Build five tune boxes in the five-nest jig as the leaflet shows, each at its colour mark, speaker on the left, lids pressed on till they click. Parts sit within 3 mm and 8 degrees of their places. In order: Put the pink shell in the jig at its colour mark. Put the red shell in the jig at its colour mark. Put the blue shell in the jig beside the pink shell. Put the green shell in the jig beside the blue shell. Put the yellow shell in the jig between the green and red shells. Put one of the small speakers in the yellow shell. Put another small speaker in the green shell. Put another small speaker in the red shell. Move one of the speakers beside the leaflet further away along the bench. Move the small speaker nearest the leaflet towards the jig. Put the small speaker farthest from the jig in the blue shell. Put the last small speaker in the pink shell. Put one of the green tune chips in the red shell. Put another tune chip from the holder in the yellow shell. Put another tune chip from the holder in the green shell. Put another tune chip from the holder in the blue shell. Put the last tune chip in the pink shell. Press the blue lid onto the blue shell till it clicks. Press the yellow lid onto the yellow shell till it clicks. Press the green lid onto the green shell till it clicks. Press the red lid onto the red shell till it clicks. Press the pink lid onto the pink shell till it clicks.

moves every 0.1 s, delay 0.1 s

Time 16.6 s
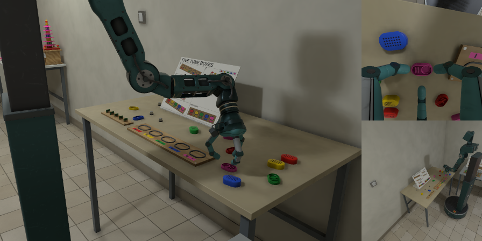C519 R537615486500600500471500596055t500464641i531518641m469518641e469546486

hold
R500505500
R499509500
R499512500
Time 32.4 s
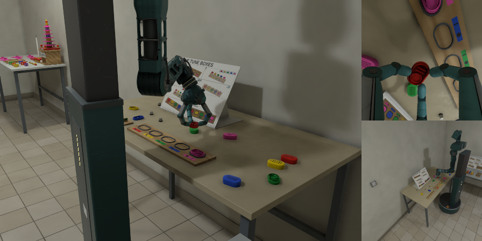C519 R507608551498600495404499526039t500468637i523513637m478513637e477552495

R446501531502472502500i498496498m502496498
R446499531502472502500i498496498m502496498
R446498530502472502500i498496498m502496498
R445497529502473501500i498496498m502496498
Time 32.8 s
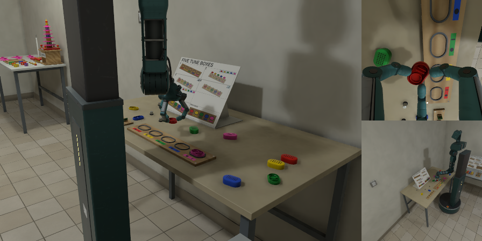C519 R485608565499600496401498485039t500468637i523513637m478513637e477552499

R447502527502473501500t500504497i498496498m502496498
R453511523503475501500i498496498m502496498
R465517516503480501500i498496499m502496499
R478519509502487501500t500504498i498496498m502496498
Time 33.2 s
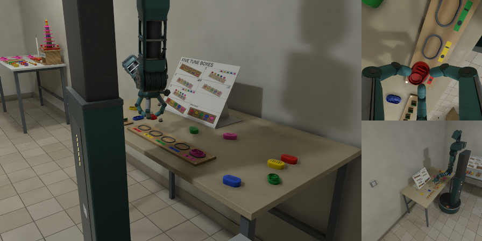C519 R463609576500600498414499449039t500468636i523513637m478513637e474551507

R489515504501493501500i498496498m502496498
Ri498496498m502496498
Ri498496498m502496498
R500500500i498496498m502496498
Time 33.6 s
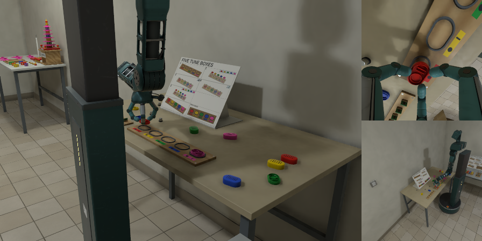C519 R457615578500600499422500438039t500468636i523513637m478513637e472551509

Ri498496498m502496498
Ri498496498m502496498
Ri498496498m502496498
Ri498496498m502496498
Ri498496498m502496498
R500501500i498496498m502496498
R499504499501499499500i498496498m502496498
R499506499i498496498m502496498
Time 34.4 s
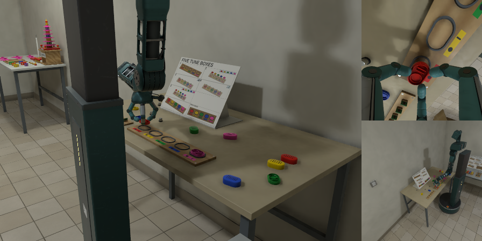C519 R457615578500600500421500438039t500468636i523513637m477513637e472551509

R499507499501499499500i498496498m502496498
R499507500i498496498m502496498
R500507500501500500500i498496498m502496498
R500506500i498496498m502496498
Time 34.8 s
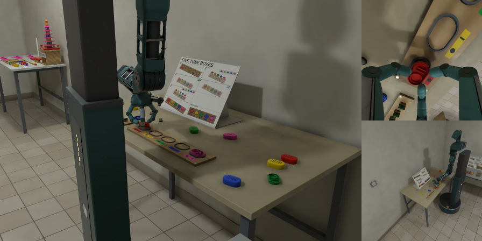C519 R456618578501600501422501437039t500468636i523513637m477513636e472551508

R500506500i498496498m502496498
R500505500i498496498m502496498
R500505500i498496499m502496499
Ri498496499m502496499
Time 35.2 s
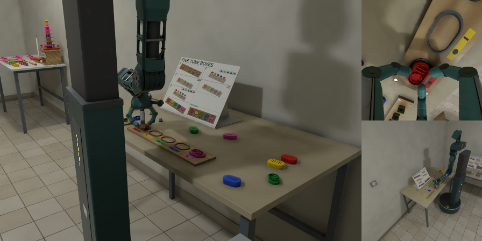C519 R457621578501600502422502437039t500468636i523513637m477513636e472551508

R500501500i498496499m502496499
Ri498496498m502496498
Ri498496498m502496498
Ri498496498m502496498
Rt500502499i499498499m501498499
R500500500t500500501i500500501m500500501
R500499500t500499501i501501500m499501500
Rt500499502i502501500m498501500
Rt500497504i503502500m497502500
Rt500495508i508504505m492505505
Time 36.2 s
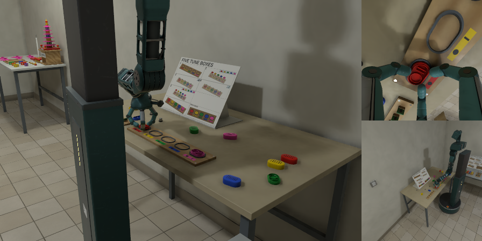C519 R457621578501600502422502437041t500467637i523514637m477513637e472551508

Rt500497505
Rt500496504
Rt500494503i502501501m498501501
Rt500495501
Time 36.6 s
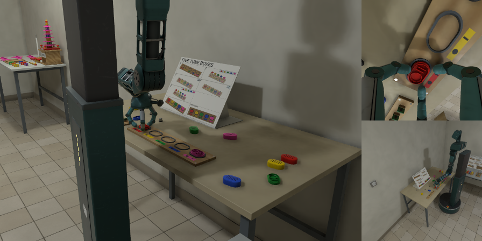C519 R456620578501600502422502437053t500466642i530518641m469518641e472551508

Rt500495500
R501500500t500498498
R501495500t500498499
R500489500t500501501
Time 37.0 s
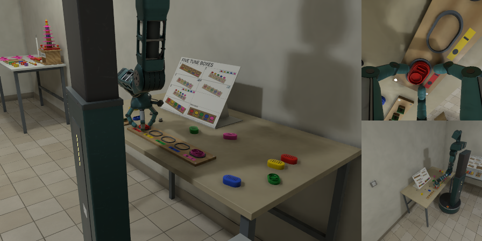C519 R457620578501600502422502437056t500462641i531518642m469518641e472551508

R500485500t500501501
R498481505499498500500
R497479513499496499500
R492481528498493499500
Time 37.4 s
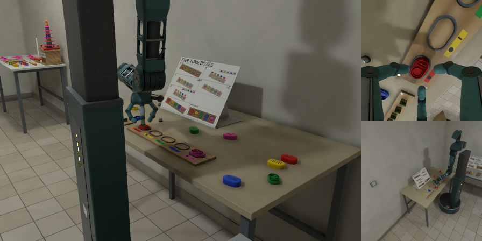C519 R456614579501600501423501436055t500464641i531518642m469518641e472551508

R488486542498489500500
R485492550499486500500
R486498552500484500500
R486501552500483500500
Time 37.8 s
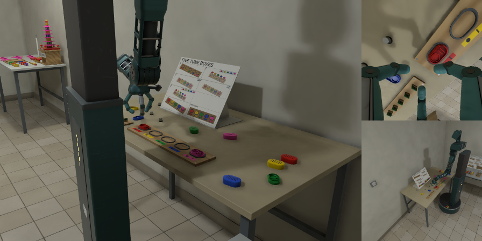C519 R452608595502600499433500426055t500464641i531518642m469518641e467548522

R487502550501483501500
R490507540501485501500
R494514527501488501500
R496516516501492501500
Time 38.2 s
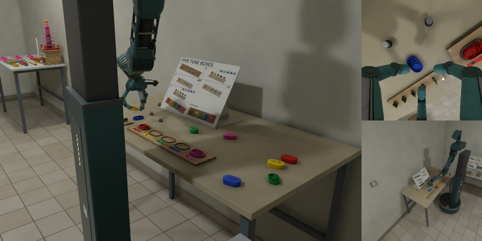C519 R447610615501600499453500412055t500464641i531518641m469518641e461539540

R498513508501495501500
R500507503
hold
R500500500
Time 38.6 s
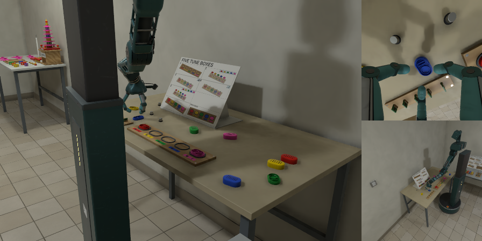C519 R446615620501600499461499408055t500464641i531518641m469518641e460536545

hold
hold
R500504500
R500508499500500501500
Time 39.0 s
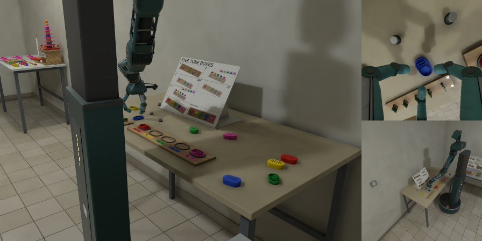C519 R446615620500600500461500408055t500464641i531518641m469518641e460536545

R500511500
R501513500
R501513500
R500511500
